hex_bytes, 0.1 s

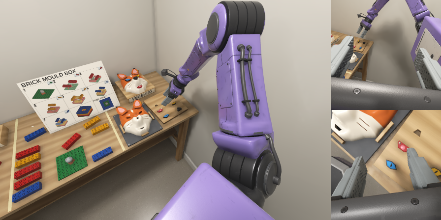R 0 532 562, -51 86 6, 12 0 99, 63. L -381 192 -61, 71 7 70, 70 1 -71, 94. Base. Head -45 48. Camera 700, 0 74 67, 100 0 0

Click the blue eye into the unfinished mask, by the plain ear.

7E3801829800800800543800800800800800800000800800800800800
